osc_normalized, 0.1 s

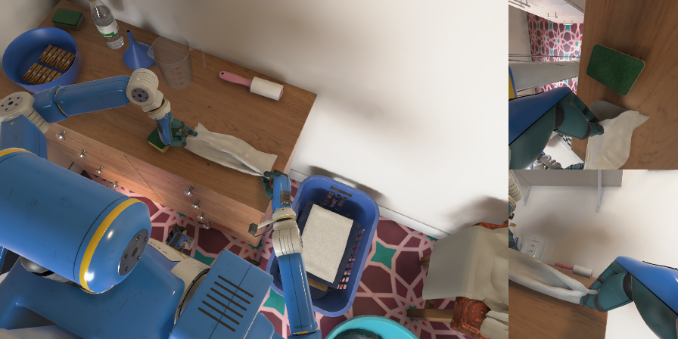R 455 -156 831, 47 60 -65, 81 0 59, 0, tips 19 35 126, 17 50 125, 6 45 63. L 466 96 866, 44 -62 -65, 81 -4 59, 0, tips 16 -40 125, 17 -52 126, 6 -45 63. Base. Camera 104 -253 1791, 34 14 -93, 41 -91 2

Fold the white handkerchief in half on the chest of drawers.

[0.000, 0.000, 0.000, 0.000, 0.000, 0.000, 1.00, 0.000, 0.000, 0.000, 0.000, 0.000, 0.000, 0.000, 0.000, 0.000, 0.022, 0.001, 0.017, 0.021, -0.038, 0.004, 1.00, 0.000, 0.000, 0.000, 0.000, 0.000, 0.000, 0.000, 0.000, 0.000, 0.000, 0.000, 0.000]
